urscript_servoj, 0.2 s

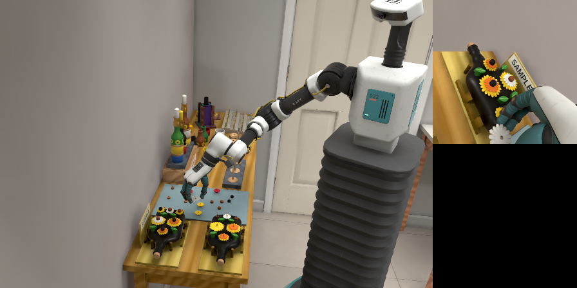R joints -10 49 100 24 -57 43, 410 -508 118, 0 0 -100, 89 -46 0, 33, tips 15 23 124, 23 72 125, 6 71 125, -10 42 56, -22 42 51. Torso joints 426. Base. Camera 1440 233 977, -75 -48 -45, -55 83 4
servoj([-0.1815, 0.8556, 1.7436, 0.4121, -0.9878, 0.7488])
rq_move(168)
set_thumb([0.015, 0.023, 0.124])
set_index([0.023, 0.072, 0.125])
set_middle([0.006, 0.071, 0.125])
set_ring([-0.010, 0.042, 0.056])
set_little([-0.022, 0.042, 0.051])
set_torso([0.426])
set_base([0.000, 0.000, 0.0000])

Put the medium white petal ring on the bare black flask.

servoj([-0.0862, 0.6690, 1.7991, 0.2724, -1.1381, 0.6873])
rq_move(207)
set_thumb([0.016, 0.032, 0.123])
set_index([0.023, 0.067, 0.125])
set_middle([0.006, 0.068, 0.125])
set_little([-0.021, 0.041, 0.051])
set_base([0.000, 0.000, -0.0002])
